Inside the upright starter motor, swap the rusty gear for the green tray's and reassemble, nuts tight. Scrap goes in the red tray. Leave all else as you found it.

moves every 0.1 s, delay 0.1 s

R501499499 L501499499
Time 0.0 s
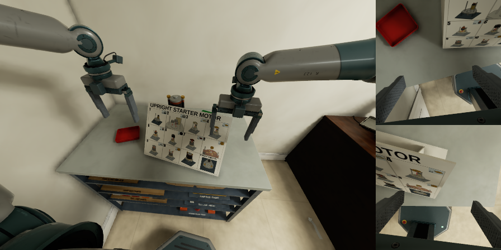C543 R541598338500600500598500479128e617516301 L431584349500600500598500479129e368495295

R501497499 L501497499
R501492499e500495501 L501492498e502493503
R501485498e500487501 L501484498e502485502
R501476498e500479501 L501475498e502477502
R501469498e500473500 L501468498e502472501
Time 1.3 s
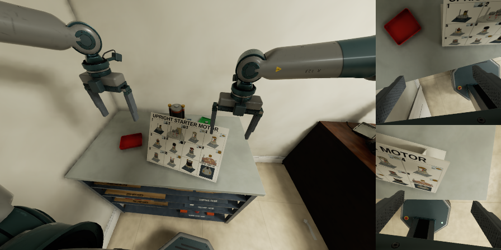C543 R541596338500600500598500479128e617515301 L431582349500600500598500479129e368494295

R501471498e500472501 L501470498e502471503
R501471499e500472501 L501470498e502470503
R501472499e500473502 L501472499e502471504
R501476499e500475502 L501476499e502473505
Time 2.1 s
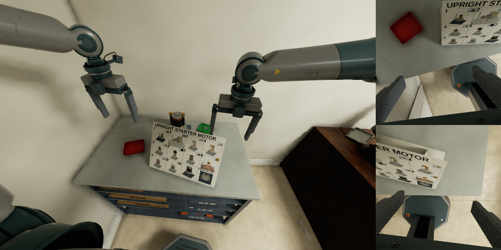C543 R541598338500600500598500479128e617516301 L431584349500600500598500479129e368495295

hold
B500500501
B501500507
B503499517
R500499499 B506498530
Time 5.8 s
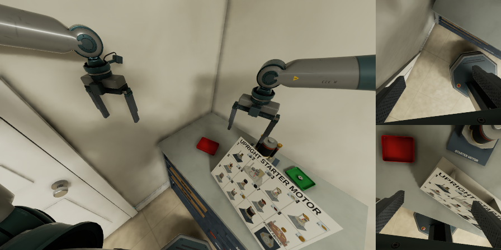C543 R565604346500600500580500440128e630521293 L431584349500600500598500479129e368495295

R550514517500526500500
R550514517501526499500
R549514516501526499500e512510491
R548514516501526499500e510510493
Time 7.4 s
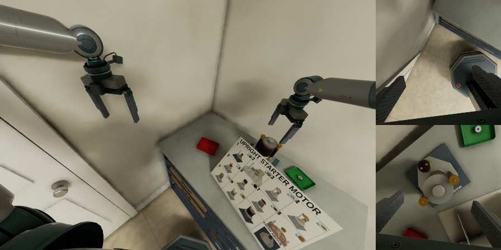C543 R618624366499600499492499400128e641536286 L431584349500600500598500479129e368495295

hold
hold
hold
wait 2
R499498498
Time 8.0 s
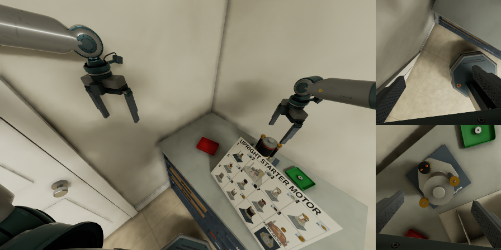C543 R618624366500600500492500400128e641536286 L431584349500600500598500479129e368495295

hold
hold
hold
hold
R496505504500506500460
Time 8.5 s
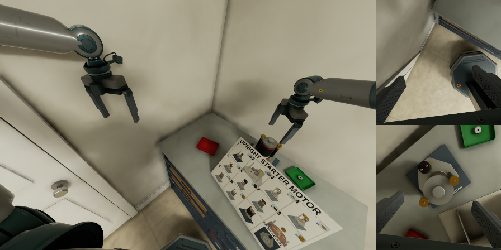C543 R618623366500600500492500400128e641536286 L431584349500600500598500479129e368495295

R492512509500512500460
R487519514500517500460
R485523517500519500460
R485524517500520500460
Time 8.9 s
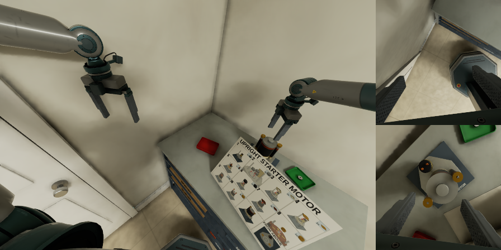C543 R616627369500600500480500402072e639537289 L431584349500600500598500479129e368495295

R485524516500521500476
R489522511501521500500
R493520507501521500500e488509513
R497519502501521500500
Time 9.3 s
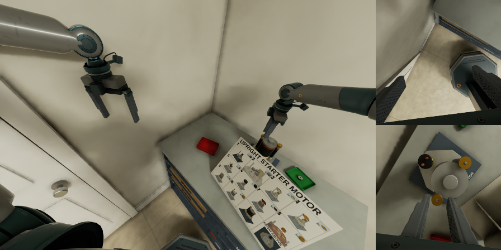C543 R612635374500600500459500409033e634541295 L431584349500600500598500479129e368495295

R499517500501523500500
R501512499500537500500
R500506499500554500500
R500502499500568500500
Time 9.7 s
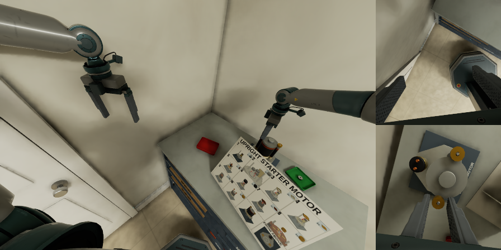C543 R611640375500600500434500425033e632543297 L431584349500600500598500479129e368495295

R500499499500574500500e493493505
R500499499500577500500
R500498499500577500500
R500499498500578500500
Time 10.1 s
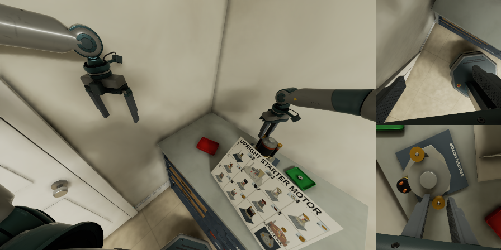C543 R611640375500600500400500493033e631541297 L431583349500600500598500479129e368495295

R500499499500578500500e492491505
R501499499500578500500
R500499499500578500500
R500499499500578500500
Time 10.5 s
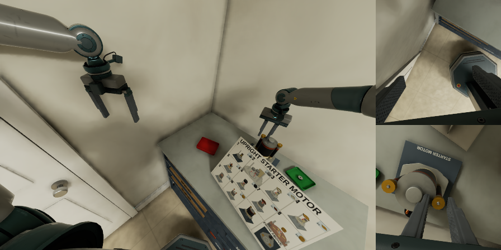C543 R611640375500600500428500569033e629538298 L431583349500600500598500479129e368495295

R500499498500578500500e489489507
R500499498500578500500
R500499498500578500500
R500498499500575500500e498503503
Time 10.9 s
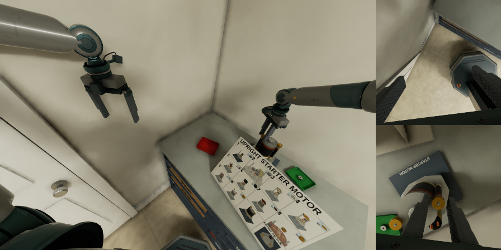C543 R611640375499600500503500600033e627534299 L431583349500600500598500479129e368495295

R500499498499568500500e506516499
R501499499500549500500e509520498
hold
R502499499500512500500
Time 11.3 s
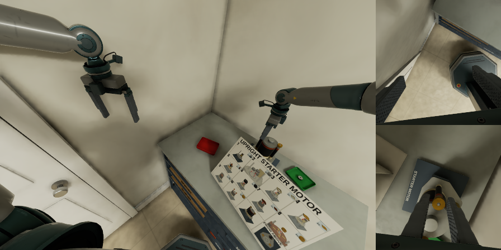C543 R611640375500600500565500576033e628535299 L431584349500600500598500479129e368495295

hold
R500499498
R499499498500500500467
hold
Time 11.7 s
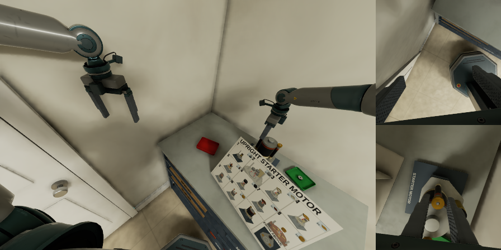C543 R611640375500600500569500572032e629537299 L431584349500600500598500479129e368495295

hold
R500499499
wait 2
R500499499500477500500e504514499
R500499499500454500500
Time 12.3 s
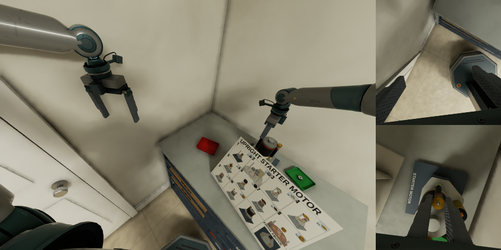C543 R611640375500600500569500572023e629536299 L431584349500600500598500479129e368495295

R500499499501434500500
R500499499501426500500
R500499499501423500500
R500499499500422500500
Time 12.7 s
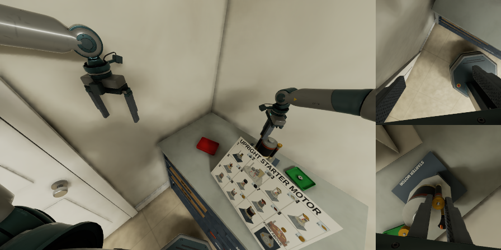C543 R611640375500600500510500599023e631541297 L431584349500600500598500479129e368495295

R500499499500422500500
R500499499500422500500
R500499499500422500500
R500499499500422500500
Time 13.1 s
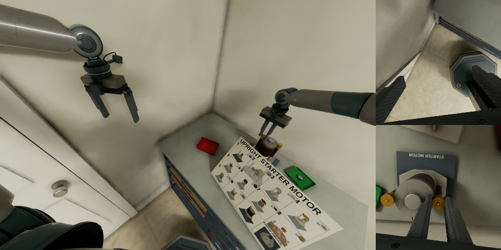C543 R611640375500600500433500575023e632544297 L431584349500600500598500479129e368495295

R500499499500422500500e499507502
R500499499500422500500
R500499499500422500500
R500499499500422500500
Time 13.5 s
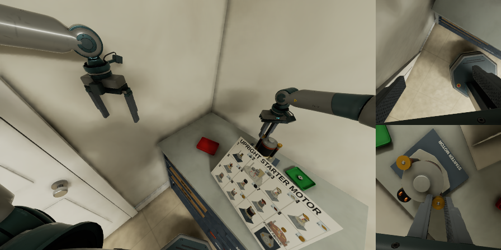C543 R611640375500600500400500501023e633546296 L431584349500600500598500479129e368495295

R500499499500422500500
R501499499500422500500
R501499499500422500500e499506501
R501499499500422500500
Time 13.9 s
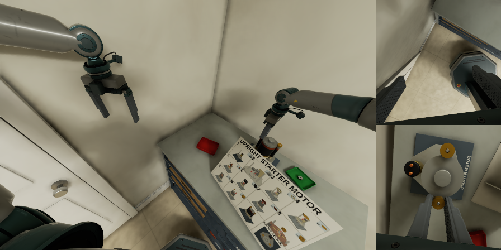C543 R611640375500600500432500427023e634549295 L431583349500600500598500479129e368495295

R501499499500422500500
R501499499500422500500
R501499499500422500500
R501499499500422500500e498504502
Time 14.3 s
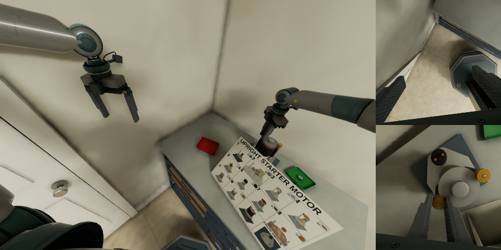C543 R611640375500600500508500400023e635550295 L431583349500600500598500479129e368495295

R501499499500422500500
R501499499500421500500
R501499499500421500500
R501499499500425500500
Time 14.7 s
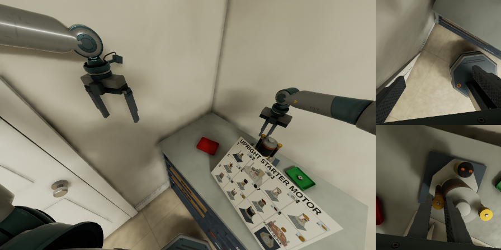C543 R611640375500600500580500439023e635551295 L431584349500600500598500479129e368495295

R501499499500445500500
hold
hold
hold
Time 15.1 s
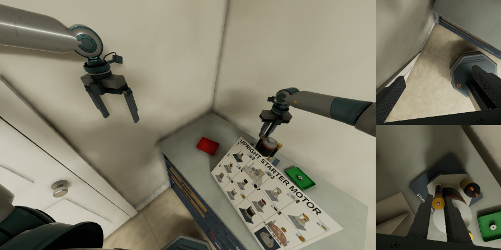C543 R611640375500600500600500492023e635553295 L431584349500600500598500479129e368495295

hold
hold
R500499499500523500510e497497502
R500499499500546500500
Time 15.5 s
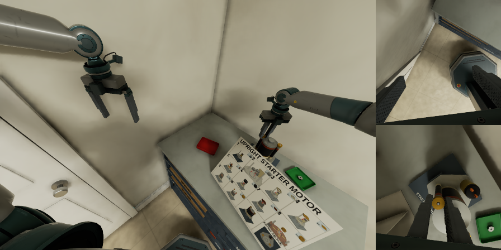C543 R611640375500600500600500494025e635553295 L431584349500600500598500479129e368495295

R500499499500566500500
R500499498500574500500
R500498498500577500500e497496503 Le502500502
R500498498500578500500
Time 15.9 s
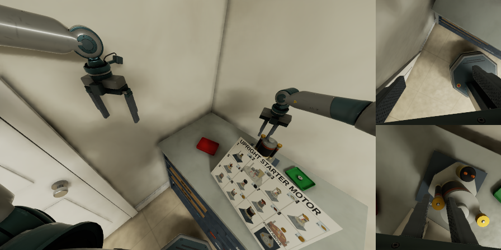C543 R611640375500600500575500434033e635552295 L431584349500600500598500479129e368495295

R500499499500578500500
R500499499500578500500
R500500499500578500500
R500499499500578500500e496495503
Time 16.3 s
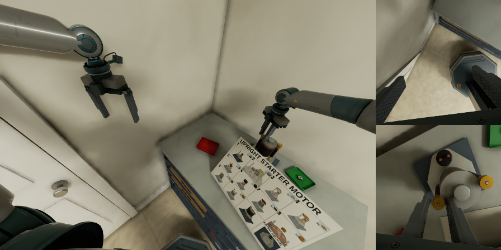C543 R611640375500600500502500400033e634550295 L431584349500600500598500479129e368495295

R500499498500578500500
R500498498500578500500
R500499498500578500500
R500499499500578500500
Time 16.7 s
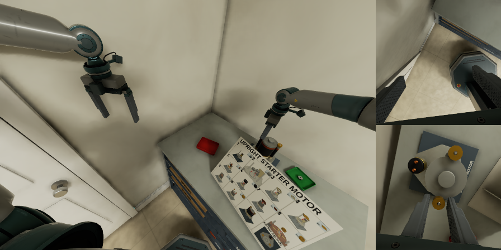C543 R611640375500600500427500431033e634548295 L431584349500600500598500479129e368495295

R500499499500578500500e495494504
R500499499500578500500
R500499499500578500500
R500499498500578500500
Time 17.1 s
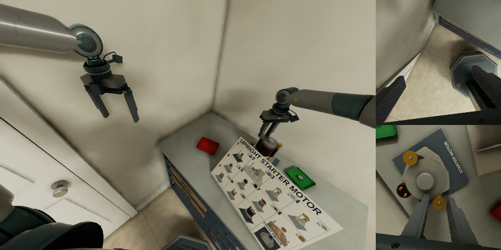C543 R611640375500600500400500508033e633546296 L431583349500600500598500479129e368495295

R500499498500578500500
R500499499500578500500
R500499499500578500500e494493505
R500499499500578500500
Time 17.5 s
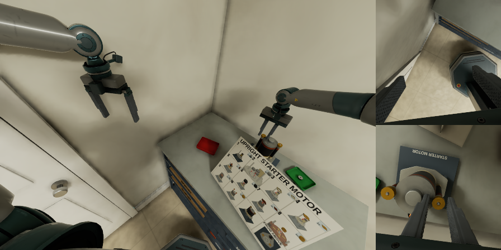C543 R611640375500600500439500579033e633545296 L431583349500600500598500479129e368495295

R500499499500578500500
R500499498500578500500
R500499498499578500500
R500498499500575500500e492492506
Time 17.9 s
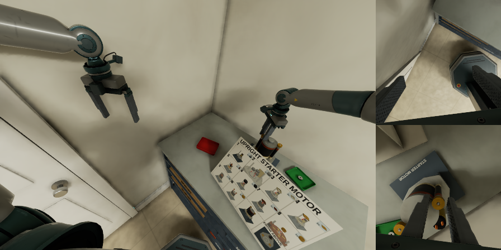C543 R611640375500600500517500598033e632542297 L431584349500600500598500479129e368495295

R501499499500555500500
R500499499500529500467
R500499498500491500500
R500499498500459500500
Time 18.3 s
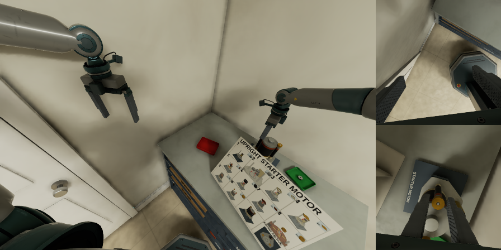C543 R611640375500600500566500575022e631540297 L431583349500600500598500479129e368495295

R501499499500437500500
R501499499500427500500
R501499499500424500500e500510502
R501499499500423500500
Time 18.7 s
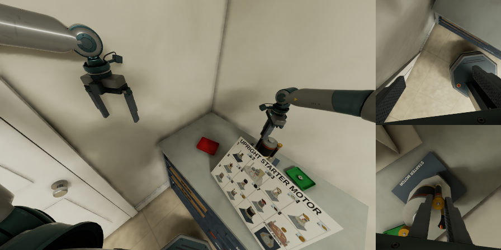C543 R611640375500600500510500599022e632542297 L431583349500600500598500479129e368495295

R501499499500422500500
R501499499500422500500
R501499499500422500500
R501499499501422500500
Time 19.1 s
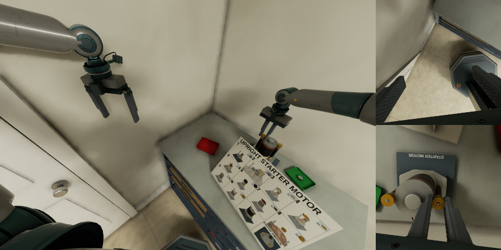C543 R611640375500600500434500575022e633544297 L431584349500600500598500479129e368495295

R501499499501422500500e501507500
R501499499501422500500
R500499499500422500500
R500499499500421500500
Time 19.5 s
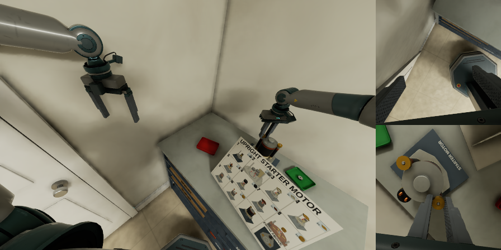C543 R611640375500600500400500501022e634546296 L431584349500600500598500479129e368495295

R500499499500421500500
R500499499500422500500
R500499499500422500500e498504502
R500499499500422500500
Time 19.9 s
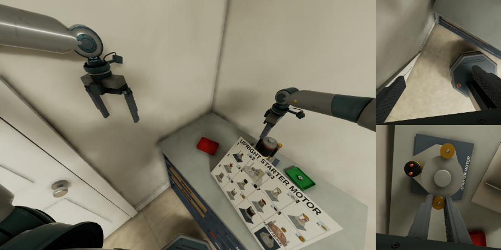C543 R611640375500600500432500427022e634549295 L431584349500600500598500479129e368495295

R500499499500422500500
R500499499500422500500
R500499499500422500500
R500499499500422500500
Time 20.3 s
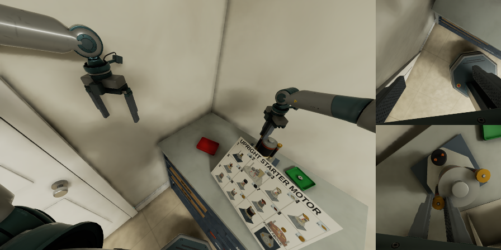C543 R611640375500600500508500400022e634550295 L431584349500600500598500479129e368495295

R500499499500422500500
R500499499500422500500e498505502
R500499499500422500500
R500499499500425500500
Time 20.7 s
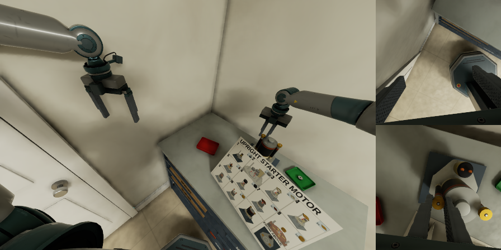C543 R611640375500600500579500439022e635552295 L431584349500600500598500479129e368495295

R500499499500445500500
R500499499500467500500
hold
hold
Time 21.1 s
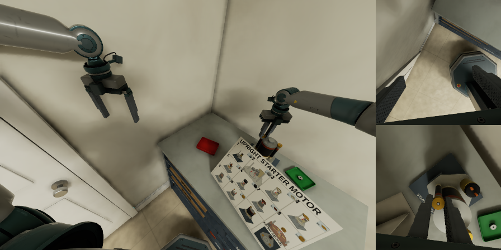C543 R611640375500600500600500492022e635553295 L431584349500600500598500479129e368495295

hold
hold
R500499499500523500510
R500499499500546500500e496497504
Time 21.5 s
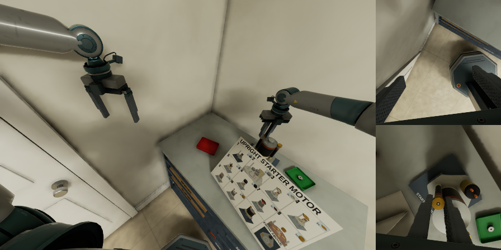C543 R611640375500600500600500494022e635553295 L431584349500600500598500479129e368495295

R501499499500566500500
R500499498500574500500
R500498498500577500500
R500499498500578500500
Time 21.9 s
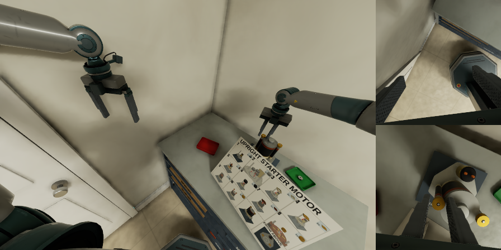C543 R611640375500600500575500434032e635552295 L431584349500600500598500479129e368495295

R501499498500578500500e496495504
R500499498500578500500
R500499499500578500500
R500499499500578500500
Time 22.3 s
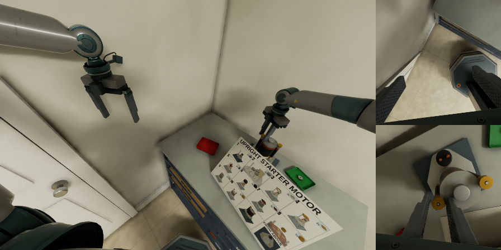C543 R611640375500600500502500400032e634550295 L431584349500600500598500479129e368495295

R500499499500578500500
R500499499500578500500e496496503
R500499499500578500500
R500499498500578500500
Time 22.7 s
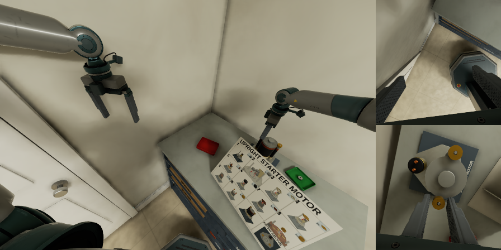C543 R611640375500600500427500431032e634549295 L431584349500600500598500479129e368495295

R500499498500578500500
R500499498500578500500e496495503
R500499499500578500500
R500499499500578500500
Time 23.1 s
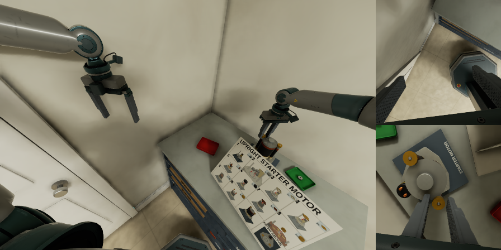C543 R611640375500600500400500508032e634547296 L431584349500600500598500479129e368495295

R500498499500578500500
R500499499500578500500e494493505
R500499499500578500500
R500499498500578500500
